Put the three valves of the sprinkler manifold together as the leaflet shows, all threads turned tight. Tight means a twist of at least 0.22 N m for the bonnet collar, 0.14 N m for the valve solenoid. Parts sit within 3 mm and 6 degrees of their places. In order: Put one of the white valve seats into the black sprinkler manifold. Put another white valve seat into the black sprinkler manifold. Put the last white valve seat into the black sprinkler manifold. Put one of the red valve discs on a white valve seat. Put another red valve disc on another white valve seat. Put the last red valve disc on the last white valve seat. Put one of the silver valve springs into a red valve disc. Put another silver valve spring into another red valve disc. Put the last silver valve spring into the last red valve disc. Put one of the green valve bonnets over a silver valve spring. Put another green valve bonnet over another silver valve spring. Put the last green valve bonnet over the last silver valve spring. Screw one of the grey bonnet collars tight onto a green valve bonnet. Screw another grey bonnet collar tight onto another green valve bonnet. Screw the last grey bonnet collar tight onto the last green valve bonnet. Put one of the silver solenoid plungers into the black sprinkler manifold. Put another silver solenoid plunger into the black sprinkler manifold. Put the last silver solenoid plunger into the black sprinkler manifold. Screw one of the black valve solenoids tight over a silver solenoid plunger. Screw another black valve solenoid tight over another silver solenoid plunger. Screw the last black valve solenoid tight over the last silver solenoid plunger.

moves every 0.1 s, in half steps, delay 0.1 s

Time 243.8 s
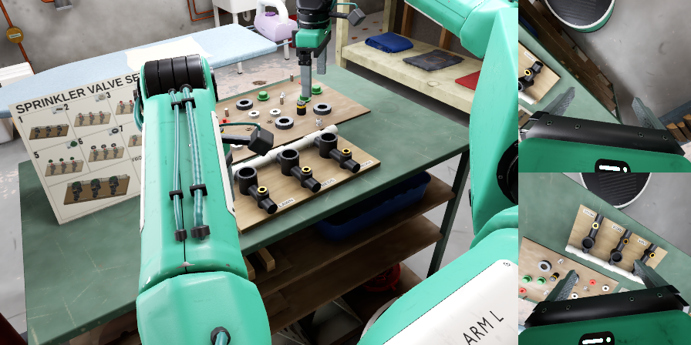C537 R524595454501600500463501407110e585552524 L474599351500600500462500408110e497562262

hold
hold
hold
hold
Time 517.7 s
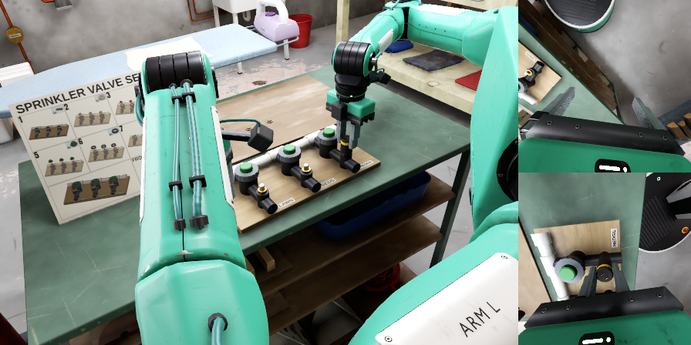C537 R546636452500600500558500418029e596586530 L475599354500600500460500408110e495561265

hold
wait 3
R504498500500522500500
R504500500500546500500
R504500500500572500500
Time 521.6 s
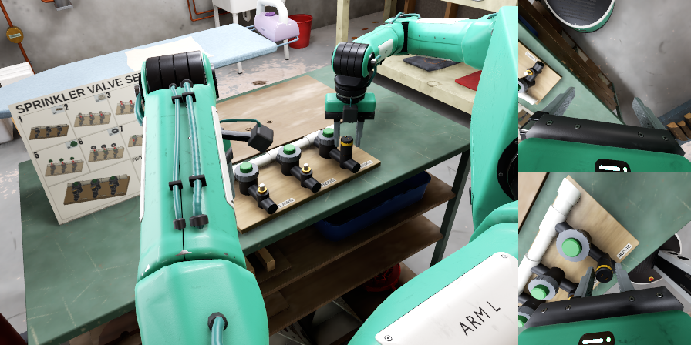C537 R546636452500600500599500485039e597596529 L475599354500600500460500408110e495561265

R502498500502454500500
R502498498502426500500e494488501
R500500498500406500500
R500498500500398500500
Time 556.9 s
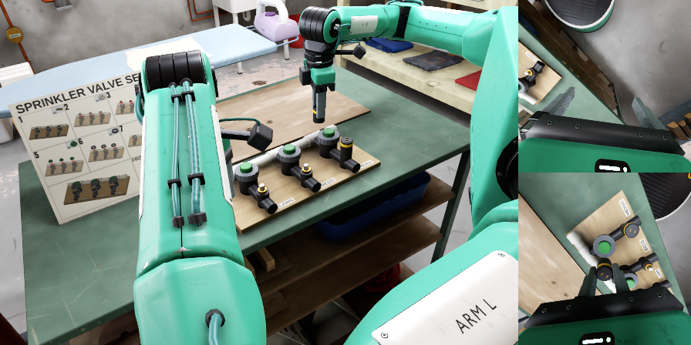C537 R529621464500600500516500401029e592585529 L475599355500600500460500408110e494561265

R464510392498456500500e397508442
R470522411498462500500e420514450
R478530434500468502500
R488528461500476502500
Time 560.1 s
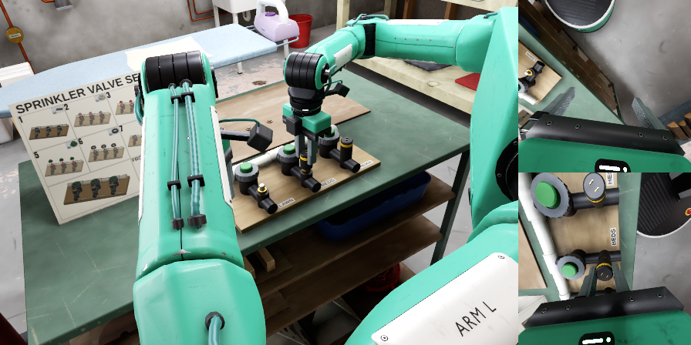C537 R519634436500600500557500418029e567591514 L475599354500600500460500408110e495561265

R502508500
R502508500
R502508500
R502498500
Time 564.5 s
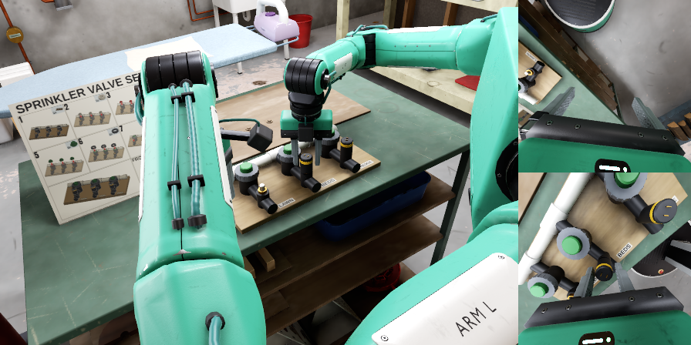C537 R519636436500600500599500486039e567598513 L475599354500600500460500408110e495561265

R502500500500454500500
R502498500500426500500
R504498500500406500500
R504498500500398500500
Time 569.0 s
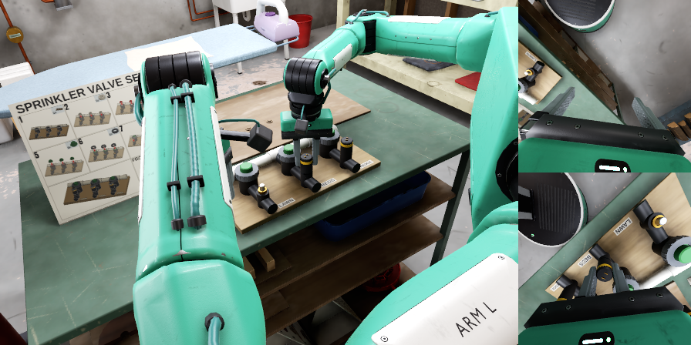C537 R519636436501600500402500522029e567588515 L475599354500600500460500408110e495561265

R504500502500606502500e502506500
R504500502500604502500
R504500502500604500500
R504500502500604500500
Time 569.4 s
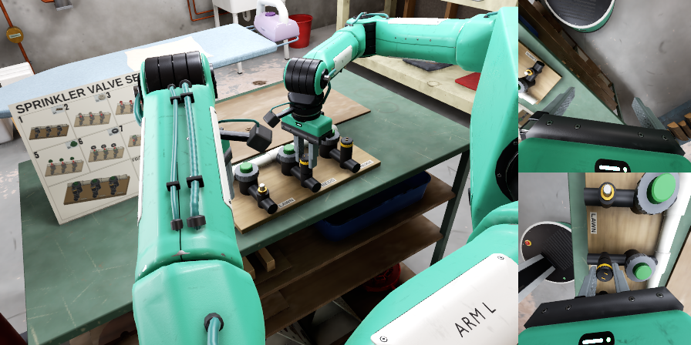C537 R519636436500600500448500585029e567590515 L474599354500600500460500408110e495561265

R504500502500604500500
R504500502500604500500
R504500502500604500500
R504500500500604502500e502504502
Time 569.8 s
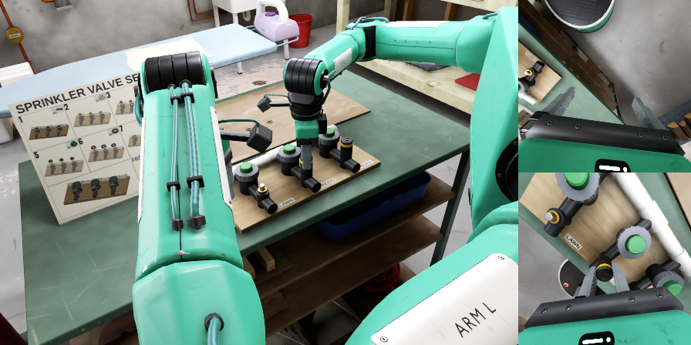C537 R519636436500600500514500599029e567592514 L474599354500600500460500408110e495561265

R504500500500604502500
R504500500498604500500
R504500500498604500500
R504500500498604500500
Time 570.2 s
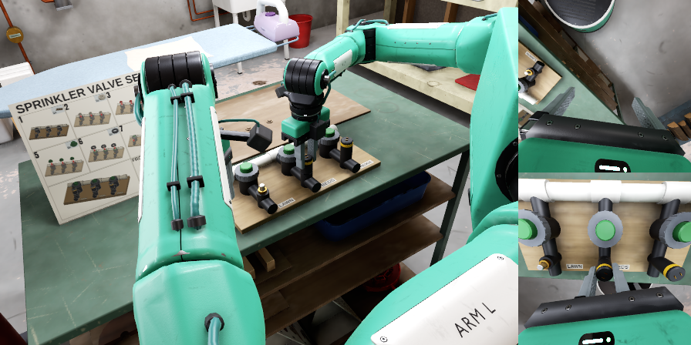C537 R519637436500600501581499559029e567594514 L475599354500600500460500408110e495562265

R504500500498602502500
R502500500498582502500
R502500500498560500510
R502500500500532500500
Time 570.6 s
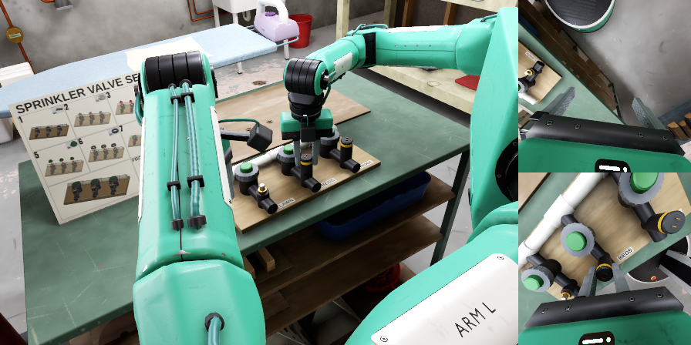C537 R519637436501600500600499491039e567597513 L475599354500600500460500408110e495562265

R502498500500510502500
hold
R502498500500496500500
R502500500500478500500
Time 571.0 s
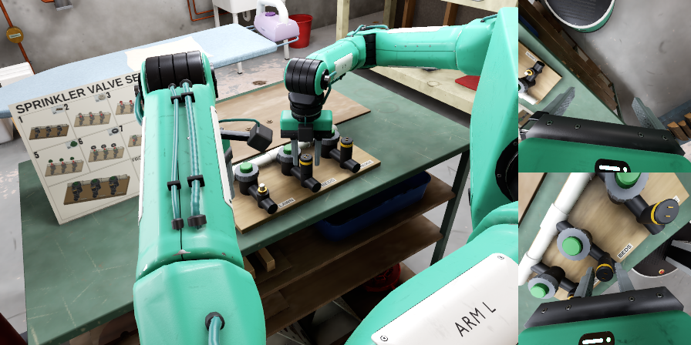C537 R519637436500600500599500486039e568598513 L475599354500600500460500408110e495562265

R502500500500454500500
R504498500500426500500
R502498500500406500500
R502498500500398500500
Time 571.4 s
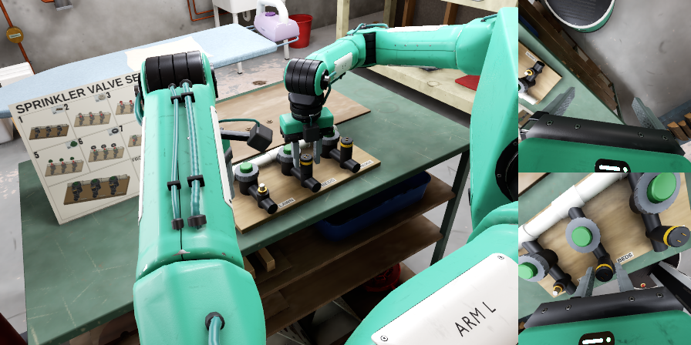C537 R519637436500600500596500529039e568597514 L475599354500600500460500408110e495562265

R502498500500396500500
R502498500500396500500
R502498500500396500500e500482504
R502498502500396502500
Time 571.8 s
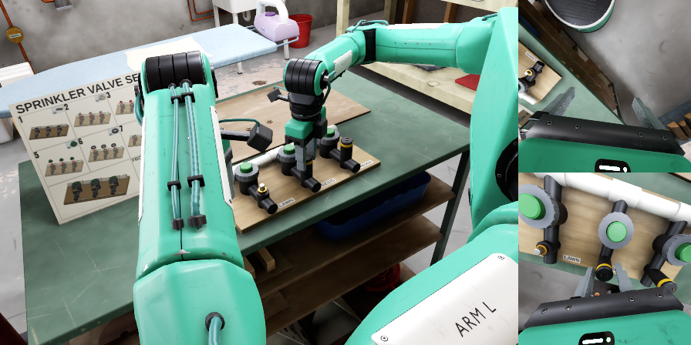C537 R519637436501600500547500588039e567594514 L475599354500600500460500408110e495562265

R502498502500396502500
R502498500500396500500
R502498500502394500500
R502498500502394500500
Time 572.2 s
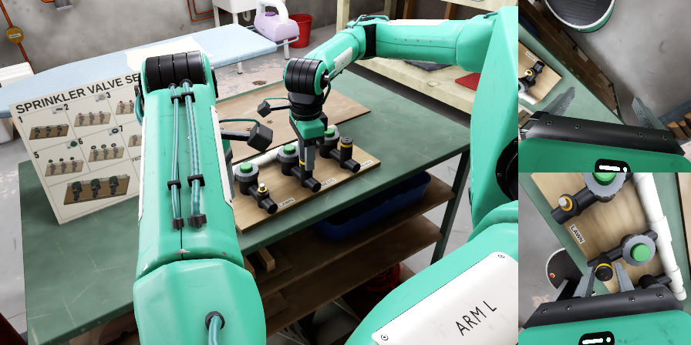C537 R519637436500600500460500592039e567591515 L475599354500600500460500408110e495561265

R502498500500396500500
R502498500500396500500
R502500500500396500500
R502498500500396500500
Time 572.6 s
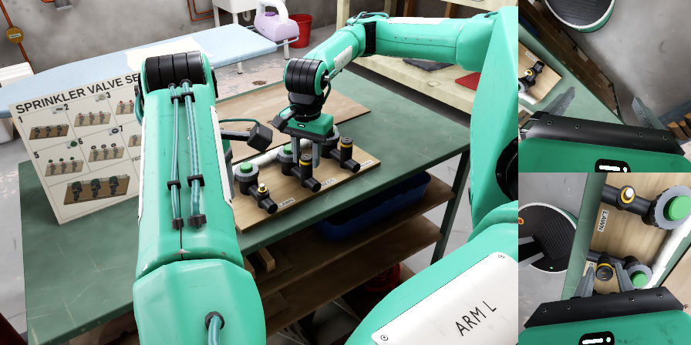C537 R519637436500600500406500535039e567589515 L475599354500600500460500408110e495561265

R502498500500396500500
R504498500500396500500e500486502
R504500500500396500500
R502498500500394500500
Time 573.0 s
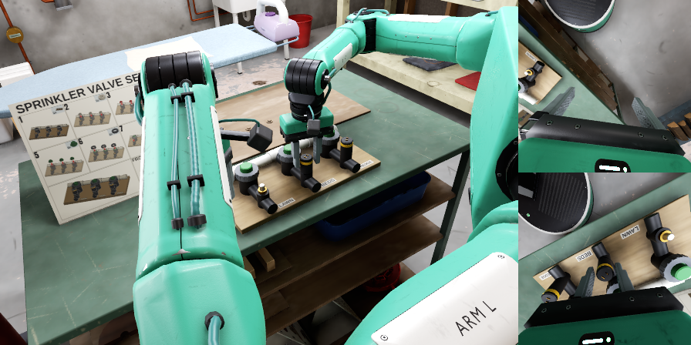C537 R519637436500600500405500467039e567587515 L475599354500600500460500408110e495561265

R502498502502394500500
R502498502502396500500
R502498500500400500500
R502498500500418500500
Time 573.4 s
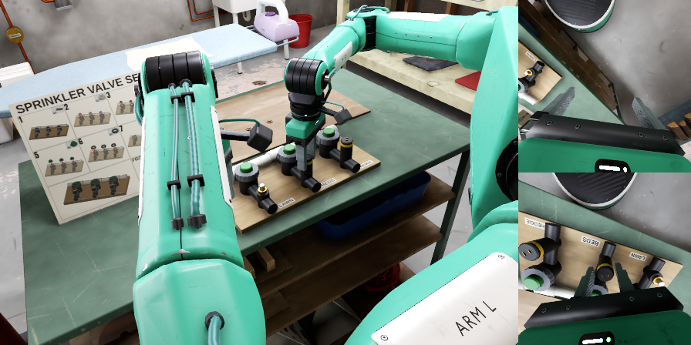C537 R519637436500600500457500410039e567585515 L475599354500600500460500408110e495561265

R502500500500440500500
R502500500500468500500
R502498500
hold
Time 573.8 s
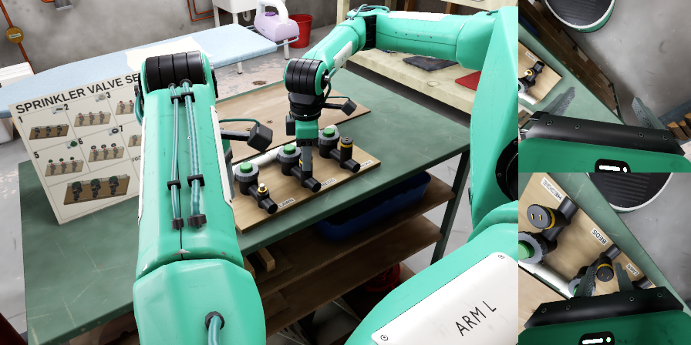C537 R519637436500600500494500400039e567585516 L475599354500600500460500408110e495561265

R502498500500500500482
hold
hold
hold
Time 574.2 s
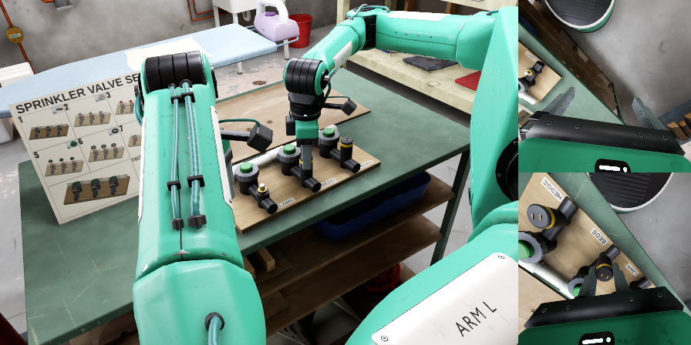C537 R519637436500600500494500400029e567585515 L475599354500600500460500408110e495561265

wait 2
R502498502500524500490
R502498502500550500500
R502500502500574500500
R502500502500594500500e500504500
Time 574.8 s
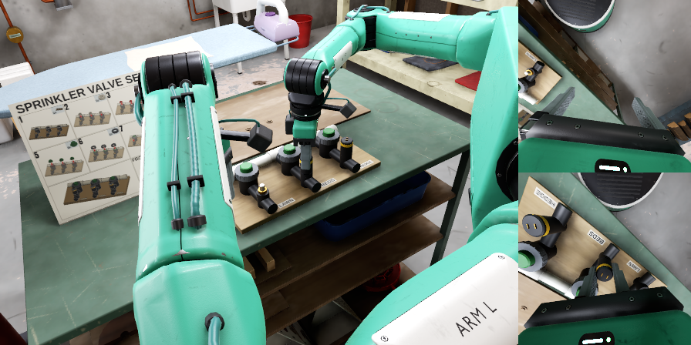C537 R519637436500600500476500403029e567585515 L475599354500600500460500408110e495561265

R502500502500604500500
R502500502500606500500
R502500502500604502500
R502500502498604502500
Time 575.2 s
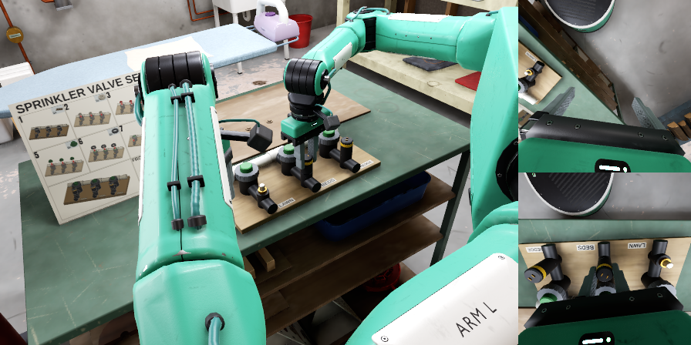C537 R519637436500600500411501454029e567587515 L475599354500600500460500408110e495561265

R502500502498606502500
R502500502500606502500e502502502
R502500502500606502500
R502500502500606502500
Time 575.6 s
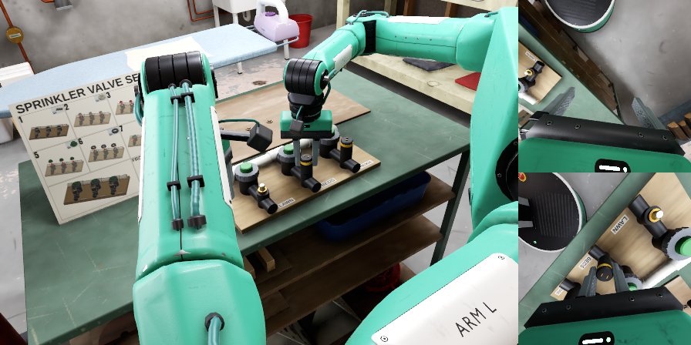C537 R519637436501600500402500522029e567588515 L475599354500600500460500408110e495561265

R502500502500604502500
R502500502500604502500
R502500502500604502500
R502500502500604502500
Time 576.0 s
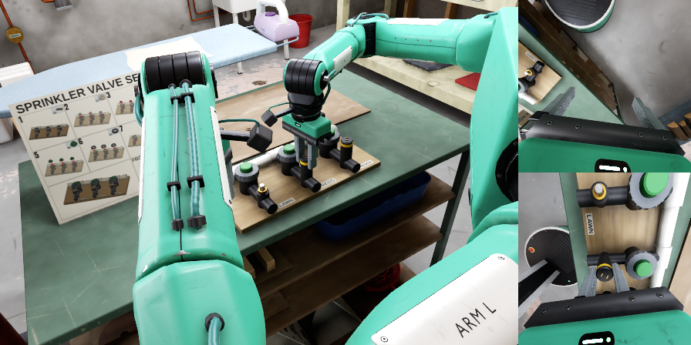C537 R519637436501600500447500585029e567590515 L475599354500600500460500408110e495562265

R502500502500606502500
R502500502500604502500
R502500502500604500500
R502500502500606500500e500508498
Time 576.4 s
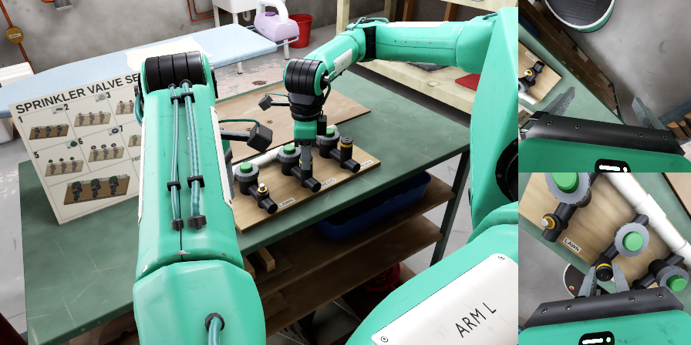C537 R519637436500600500524500597029e567593514 L475599354500600500460500408110e495562265

R502500502500604502500
R502500502500604502500
R502500502498604500500
R502500502498602502500
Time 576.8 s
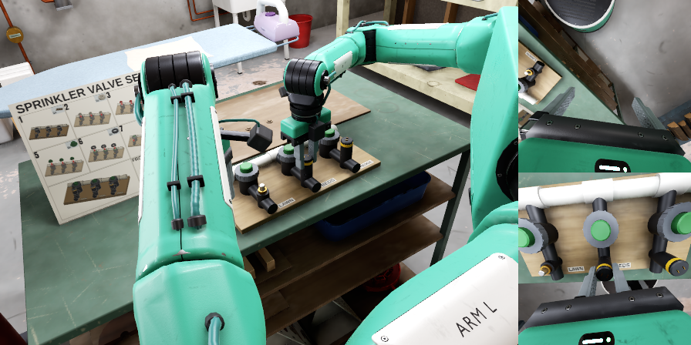C537 R519637436500600500586499551029e567595514 L475599354500600500460500408110e495561265

R502500502500582502500
R502500502500558502510
R502498502500532502500
hold
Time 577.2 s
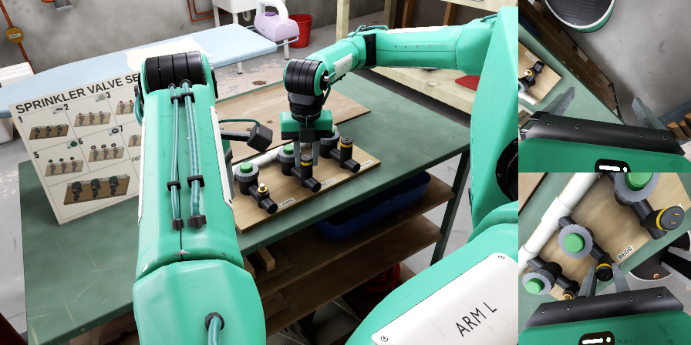C537 R519637436500600500599500488039e568598513 L475599354500600500460500408110e495561265

hold
R502500498500496500500
R502500498500478500500
R502498500500454500500
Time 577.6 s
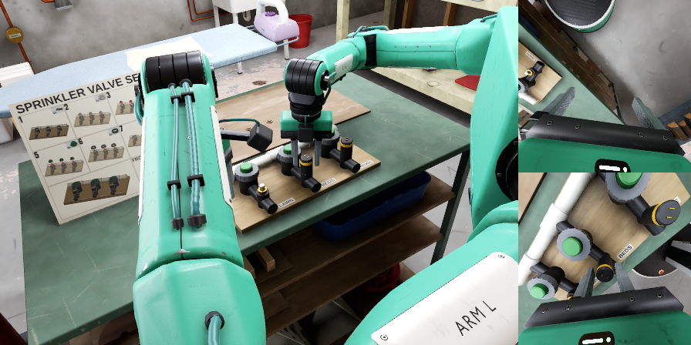C537 R519637436500600500599500487039e568598513 L475599354500600500460500408110e495561265

R502498500500428500500e498482504
R502498500500406500500
R502498500500396500500
R504498500502396500500
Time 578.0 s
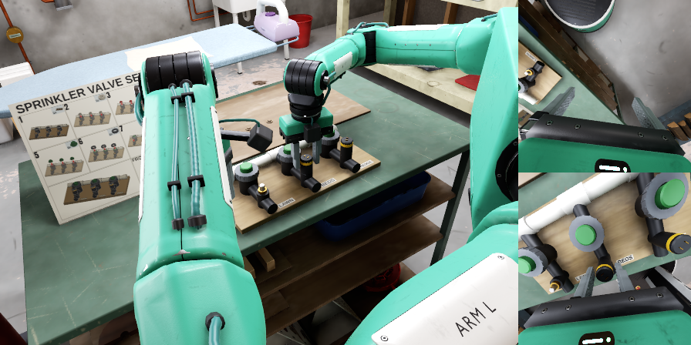C537 R519637436500600500592500538039e568595514 L475599354500600500460500408110e495562265

R502498500502396502500
R502498500500396500500
R502498500500396500500
R502498500500396500500
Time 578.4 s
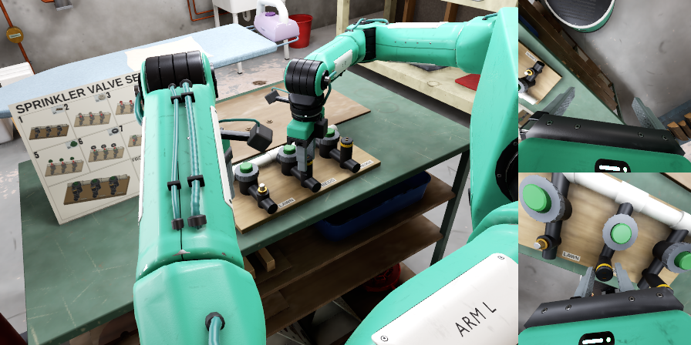C537 R519637436500600500538499593039e567593514 L475599354500600500460500408110e495562265

R502498500500394500500
R502498502500394500500
R502500502500396500500
R502500500500396500500e500488502
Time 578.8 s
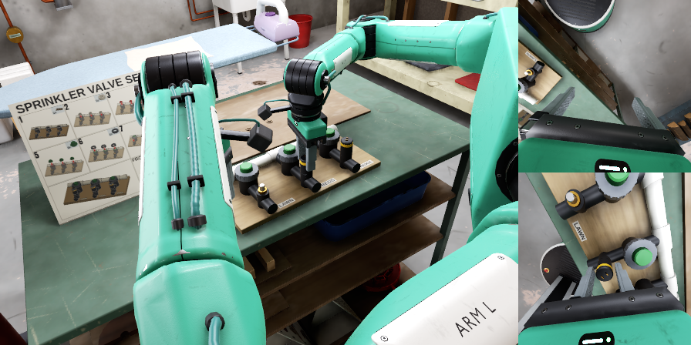C537 R519637436500600500451500587039e567591515 L475599354500600500460500408110e495562265

R502498500500396500500
R502498500500396500500
R504498500500396500500
R502498500500396500500
